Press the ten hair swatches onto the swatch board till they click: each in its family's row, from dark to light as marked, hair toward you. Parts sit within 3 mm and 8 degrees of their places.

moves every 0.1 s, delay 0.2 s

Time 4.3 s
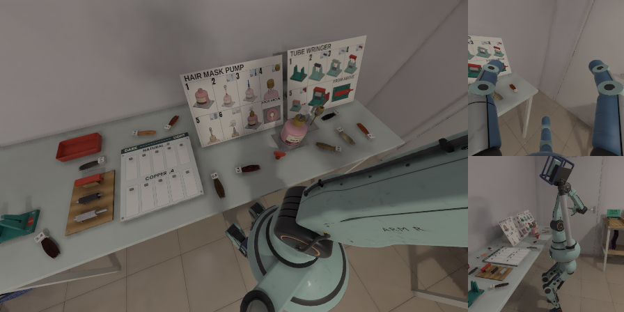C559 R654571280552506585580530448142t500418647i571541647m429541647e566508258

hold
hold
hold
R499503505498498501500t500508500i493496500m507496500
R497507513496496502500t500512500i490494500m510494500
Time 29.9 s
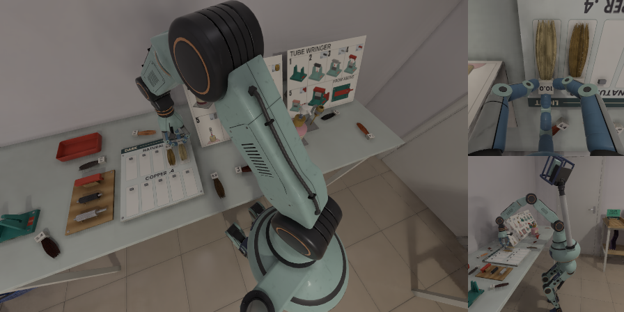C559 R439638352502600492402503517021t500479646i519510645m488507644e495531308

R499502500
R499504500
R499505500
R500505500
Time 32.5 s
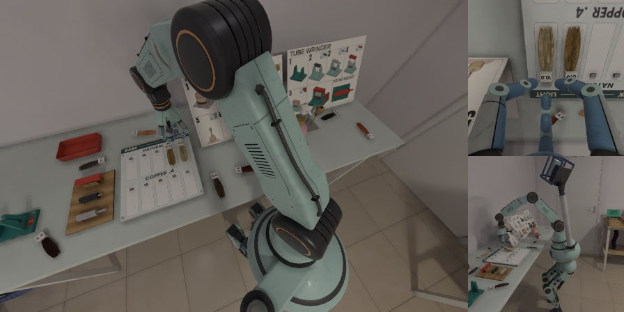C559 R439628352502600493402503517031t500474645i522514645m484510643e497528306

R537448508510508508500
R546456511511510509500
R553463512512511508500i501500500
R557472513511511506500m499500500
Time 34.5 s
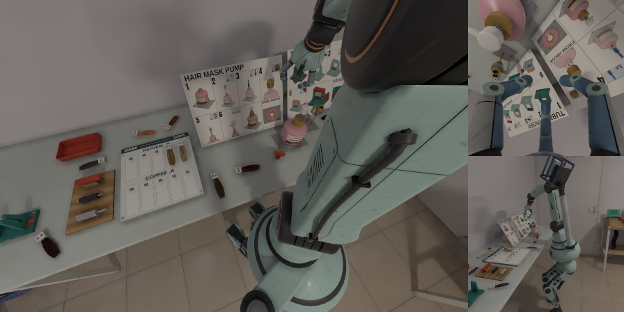C559 R559585384505591542448467578051t500466647i529517646m471517647e531507278

R563513518497513500500
R563517518494513502500
R562521518492513503500
R560526518491513504500
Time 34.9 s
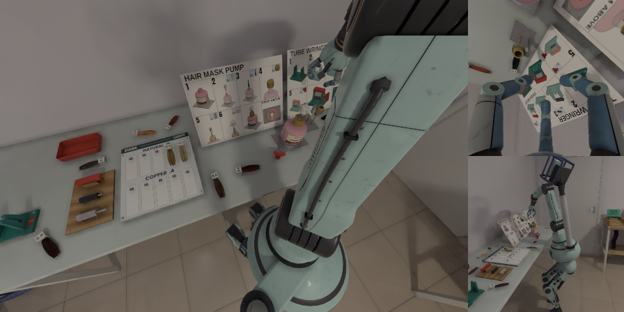C559 R587589392513591539464467587051t500466647i529517646m471517647e540510293

R559530518490512506500
R554533516489511507500
R551538515488511507500
R544544513488509507500
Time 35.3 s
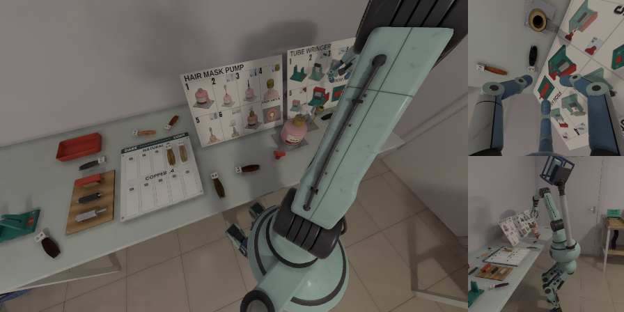C559 R613599399512596524484479596051t500466647i529517646m471517647e558521314

R537548511490507506500
R527550508493505505500
R516548505496503503500
R507536502498502501500
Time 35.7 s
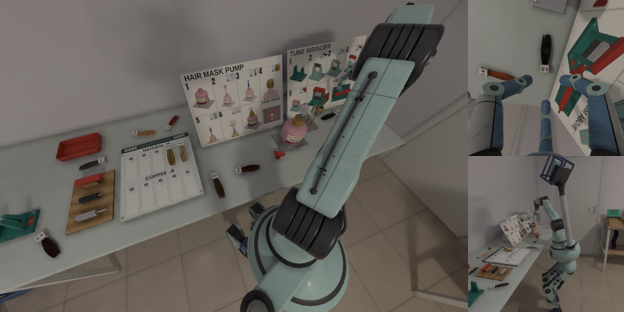C559 R632618404503600504499496600051t500466647i529517646m471517647e579546332

R501521501
R499509500
hold
hold
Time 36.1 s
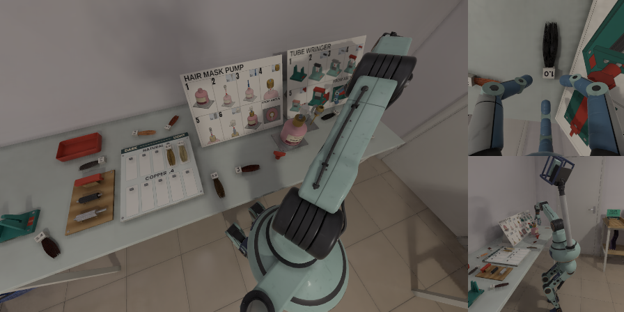C559 R637634405500600500502500600051t500466647i529517646m471517647e586558336

hold
hold
R499506501500501500500
R498513502
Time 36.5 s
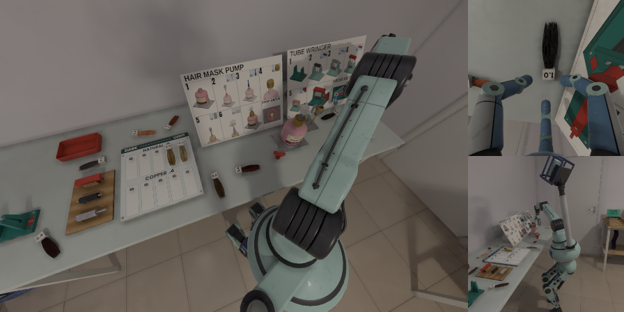C559 R636635405500600500502500600051t500466647i529517646m471517647e585558336

R497519502500502500500
R498521502
R499518501
R499512500
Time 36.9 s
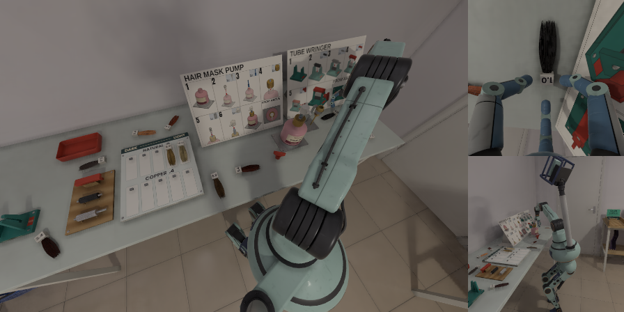C559 R636641406500600500504500600051t500466647i529517646m471517647e585559337

R500505500
R500502500
hold
hold
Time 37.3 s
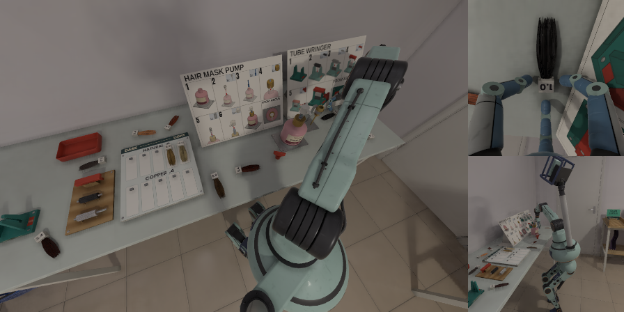C559 R636645406500600500504500600051t500466647i529517646m471517647e586561338

Rt500506500i496497500m505497500
R500501500t500512500i490494500m511494500
R500500500t500513500
Rt500513500i490494500m511494500
R500499500t500506500i491495500m505497500
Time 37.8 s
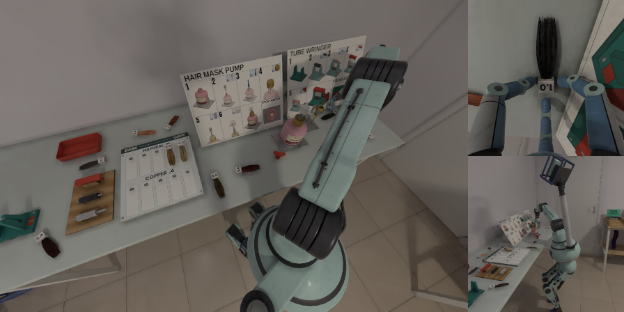C559 R635646406500600500504500600037t500474647i524514646m477513647e586561338

R500498500t500499500i501500500m505497500
R500492500t500506497i494495497m505497497
R500484500t500516493i485489491m514492492
R500470500t500523489i475484485m522488485
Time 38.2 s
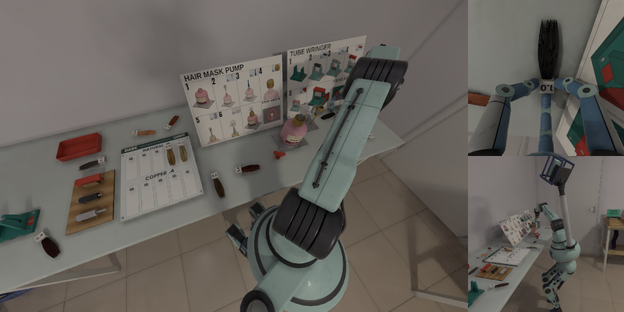C559 R635645406500600500504500600026t500479648i520513648m485509647e585561338

R500456500t500523488i474482483m521488485
R501443500t500516492i481485488m513492492
R499436500t500516492i481484488
R491438499501499499500t500519491i479483486m515491491
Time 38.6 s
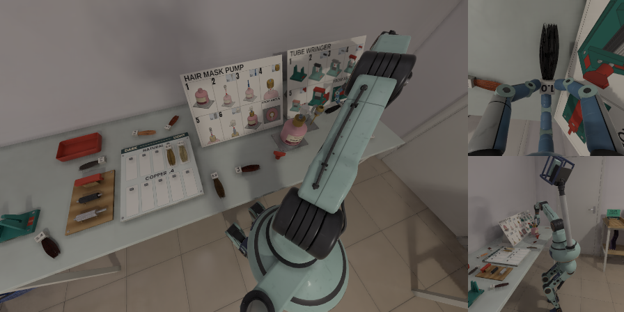C559 R635629406500600500504500600019t500482647i518513647m489507644e585557336

R481441498503497498500t500521489i476481484m518490489
R469452496505495497500t500519490i478482485m516491490
R459464494507494496500t500516492i483484489m512493493
R450472491508492495500t500517492i482483488m513493493
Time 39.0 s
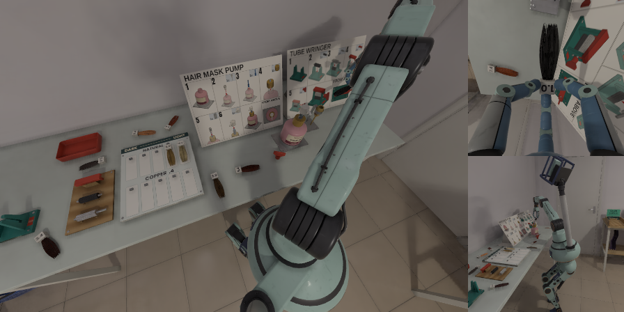C559 R630603405502600504501496600019t500482647i518513646m489507644e581548332

R444476490509491495500t500519490i479482486m515491491
R440481489509490495500t500521488i476480483m517490488
R439485488509490496500t500522488i475480482m519489487
R437489488508490497500m518489488
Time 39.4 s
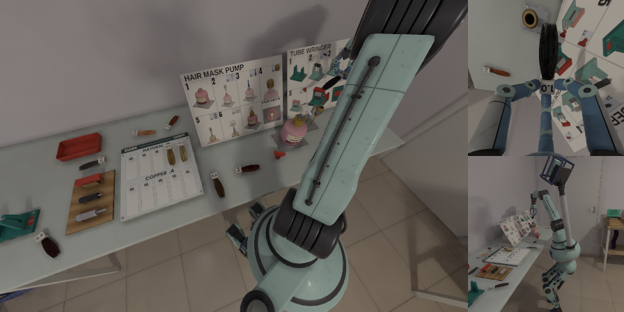C559 R607591402509598518488483598020t500482647i518513646m489507644e560525319

R435491487508490498500i475479482
R436494487508489499500
R437497486507489500500
R437499485506489501500
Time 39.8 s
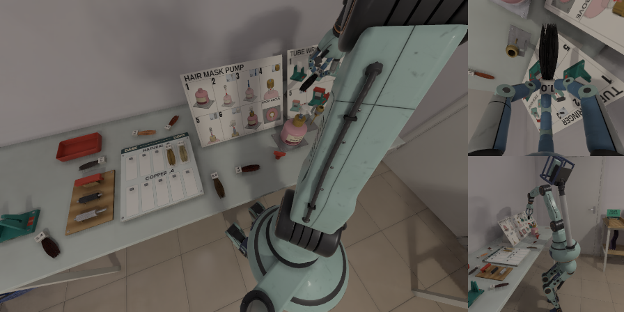C559 R579586397510594533472471592019t500482647i518513646m489507644e542512300

R436500485506489501500
R436500485505489502500
R437500485504488503500i476478482m517490489
R437500485503488503500
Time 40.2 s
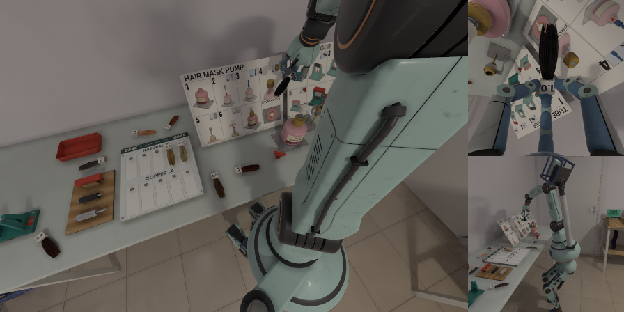C559 R551586390504590543458462582019t500482647i518513646m489507644e533507283

R437500484502489503500
R436500483501488504500
R436500483500488504500
R438500483499488503500
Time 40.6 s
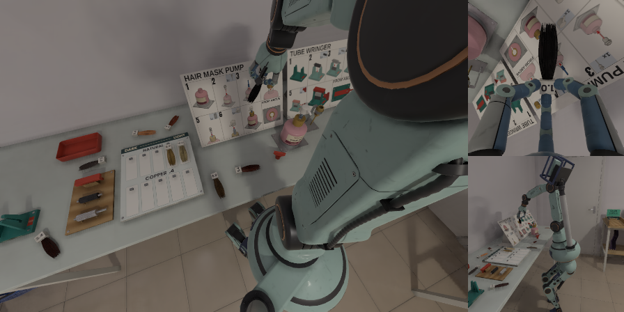C559 R523586383493588547446457572019t500482647i518512646m489507644e531506271

R437500482498488503500
R436500482497488503500
R436500482496488502500i476478482m516491490
R437501482495488501500
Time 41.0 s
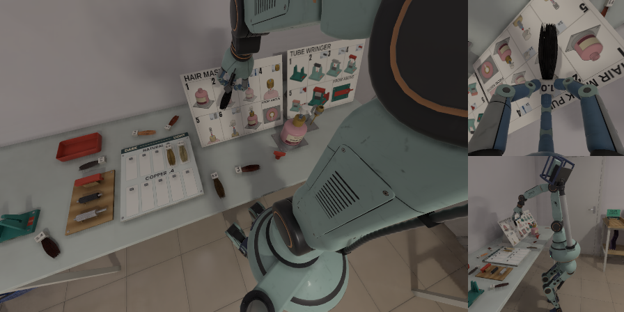C559 R495585375482588544436456562019t500482647i519512646m489507644e534505268

R436503481494488500500
R437504480494489499500
R437506480493489499500
R438508480493489498500
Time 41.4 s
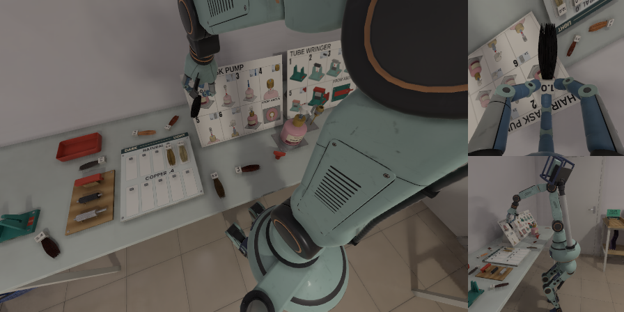C559 R467586366476591534425460553019t500482647i519512646m490507644e532506275

R438510480493489496500
R438512479492489495500i476477481m515491491
R438514478492489495500
R440517479492489494500
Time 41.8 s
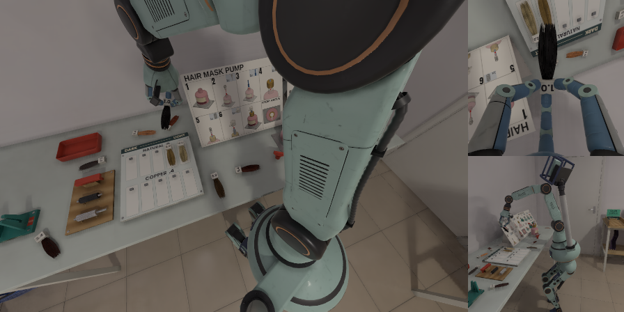C559 R440590356477595521415470544019t500482647i519512646m490507644e521510286

R440520478492489493500
R442524478493490492500
R444527478493490492500
R450530480493491492500m514491492
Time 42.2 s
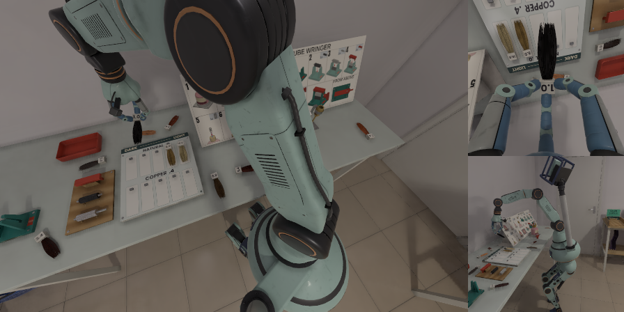C559 R414597345485599506407484532019t500482647i519512646m490507644e500521296

R455536482493493492500
R465546486495494493500
R475554490496495495500
R487555494
